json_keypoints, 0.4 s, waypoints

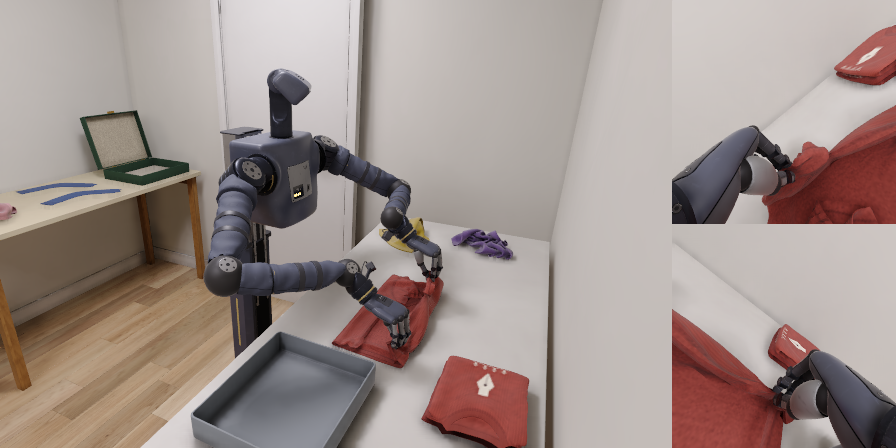R 568 -230 55, 25 0 -97, 97 1 25, 0, tips 16 41 125, 23 54 126, 3 49 126, -12 47 122, -28 49 110. L 557 69 97, 23 0 -97, -97 -1 -23, 0, tips 16 -39 125, 20 -54 127, 7 -50 127, -12 -47 122, -28 -49 110. Base. Camera 858 -1148 742, -43 82 -36, 88 47 2
{"right": {"points": [537.8, -230.6, 170.9, 558.2, -230.5, 52.3, 577.6, -230.4, 57.3], "thumb": [16.0, 40.8, 125.0], "index": [23.1, 53.6, 126.3], "middle": [3.1, 49.4, 125.8], "ring": [-12.5, 47.1, 121.8], "little": [-27.8, 49.1, 109.5]}, "left": {"points": [529.2, 69.2, 213.8, 547.4, 69.4, 94.7, 566.8, 69.5, 99.4], "thumb": [15.5, -39.4, 125.5], "index": [20.4, -53.9, 126.6], "middle": [6.9, -50.4, 126.9], "ring": [-12.3, -47.0, 121.9], "little": [-27.9, -49.2, 109.6]}, "base": [0.0, 0.0, 0.000]}

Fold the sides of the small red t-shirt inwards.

{"right": {"points": [506.3, -229.9, 163.8, 535.5, -230.0, 47.0, 554.5, -229.9, 53.5], "thumb": [19.5, 74.4, 107.9], "index": [19.4, 34.5, 117.4], "middle": [4.7, 39.2, 120.1], "ring": [-12.5, 47.9, 121.8], "little": [-27.7, 49.8, 109.5]}, "left": {"points": [472.6, 69.1, 200.0, 500.5, 69.4, 82.9, 519.5, 69.5, 89.1], "thumb": [19.2, -74.4, 107.9], "index": [19.4, -32.5, 117.3], "middle": [5.3, -38.1, 120.0], "ring": [-12.2, -47.7, 121.9], "little": [-27.8, -49.6, 109.5]}, "base": [-0.2, 0.0, 0.000]}
